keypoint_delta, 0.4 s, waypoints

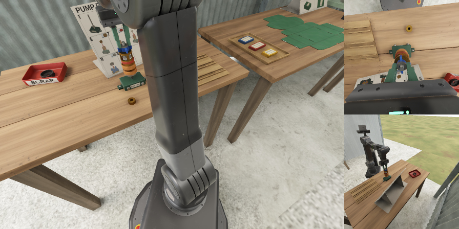R -181 289 576, 0 100 0, -87 0 -49, 26. Base. Head 11 51. Camera 1303, 0 78 63, 100 0 0

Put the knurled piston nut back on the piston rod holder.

R500498500512500507489501495 B500500500
